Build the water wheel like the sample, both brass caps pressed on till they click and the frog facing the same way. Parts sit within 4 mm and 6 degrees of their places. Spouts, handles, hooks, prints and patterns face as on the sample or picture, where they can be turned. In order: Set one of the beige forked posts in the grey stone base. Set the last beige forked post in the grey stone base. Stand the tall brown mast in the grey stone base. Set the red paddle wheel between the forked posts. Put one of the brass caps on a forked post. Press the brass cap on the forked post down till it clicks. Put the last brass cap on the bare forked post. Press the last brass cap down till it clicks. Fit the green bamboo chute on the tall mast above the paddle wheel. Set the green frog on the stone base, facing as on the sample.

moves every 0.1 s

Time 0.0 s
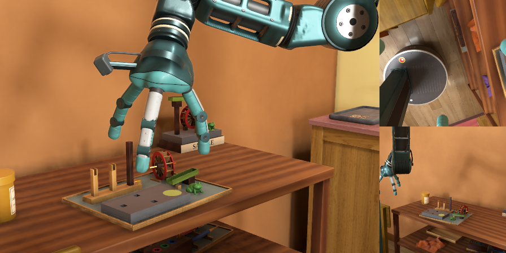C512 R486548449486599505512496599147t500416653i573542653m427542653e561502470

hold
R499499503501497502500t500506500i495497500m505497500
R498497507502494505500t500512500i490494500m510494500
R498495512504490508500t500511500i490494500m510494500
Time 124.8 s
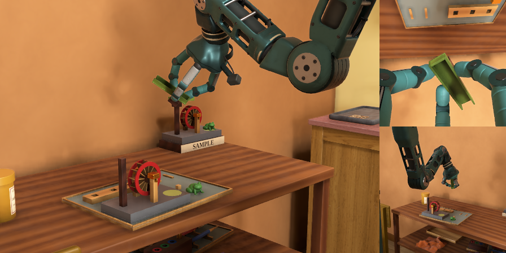C512 R493542550444576533418455464025t500481650i521512652m483510650e556522490

R494504488496511516500i487492494m508498497
R494505488496511516500i486492494m508498497
R494505488494511516500i486492493m509498496
R493505487493511516500m509498496
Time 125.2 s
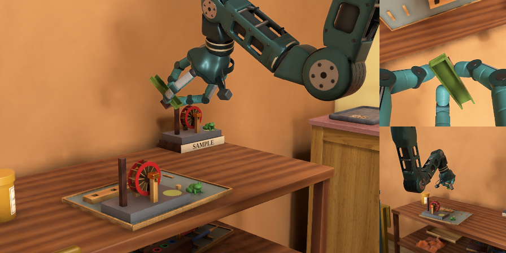C512 R490543545434564538426435480025t500481650i521512652m484509650e562524485

R493505487492511515500i485491493m509498496
R493505487491510514500m510498496
R493505487489510514500m510498496
R493505487488510513500m510498496
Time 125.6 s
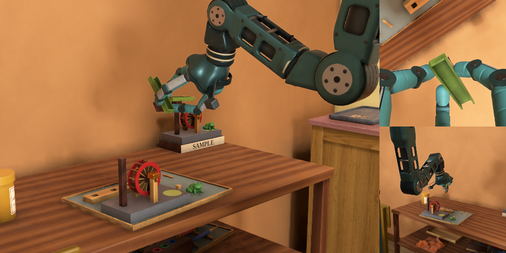C512 R487545539427555541440420501025t500481650i521512652m484509650e567526481

R492506486487510512500m510498496
R492505486486509510500m510498496
R492505486485509509500m510498496
R492505487484509508500m510498496
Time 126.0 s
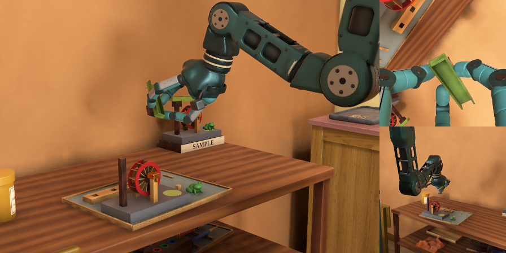C512 R484547534425553540453415525025t500481650i521512652m484509650e569526480

R492505487484509507500m510498496
R493505487483509505500m510498496
R493505487483509503500m510498496
R492505488482509502500m510498496
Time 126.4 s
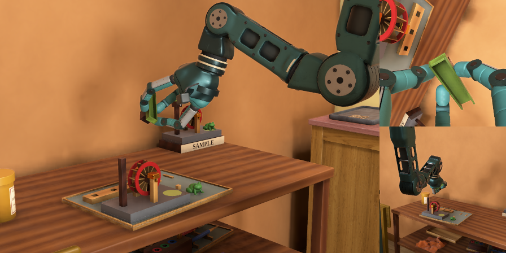C512 R481550528427557537464422550025t500481650i521512652m484509650e568526480

R492504488482509502500m510498496
R493504488482510501500m510498496
R493504489483510499500m510498496
R492504489483510498500m510498496
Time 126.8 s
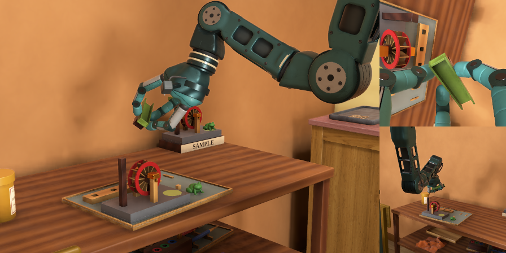C512 R478552523432566532473437573025t500481650i521512652m484509650e564525482

R493504490483509498500m510498496
R493504490483510497500m510498496
R494504491483510496500m510499496
R493504490484511495500m510499496
